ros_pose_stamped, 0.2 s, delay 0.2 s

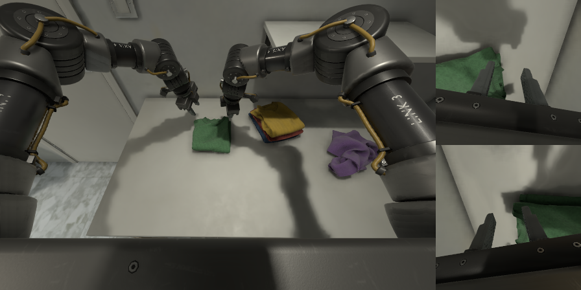R 667 -54 84, 41 1 -91, -91 -11 -40, 44. L 681 106 84, 30 -19 -93, 90 -28 35, 44. Base. Head 0 54. Camera 123 0 574, 58 0 -81, 0 -100 0
right_pose: {position: {x: 0.6667, y: -0.0536, z: 0.0837}, orientation: {x: -0.729, y: 0.652, z: -0.152, w: 0.142}}
right_gripper: {position: 0.0444}
left_pose: {position: {x: 0.6813, y: 0.1063, z: 0.0843}, orientation: {x: 0.797, y: 0.576, z: 0.067, w: 0.169}}
left_gripper: {position: 0.0444}
base: {forward: 0.0000, left: 0.0000, turn_left: 0.000}
head: {pan: 0.000, tilt: 0.951}

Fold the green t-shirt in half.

right_pose: {position: {x: 0.6491, y: -0.0559, z: 0.0893}, orientation: {x: -0.816, y: 0.534, z: -0.186, w: 0.121}}
left_pose: {position: {x: 0.6658, y: 0.1147, z: 0.0901}, orientation: {x: 0.868, y: 0.460, z: 0.119, w: 0.147}}
head: {pan: -0.001, tilt: 0.949}
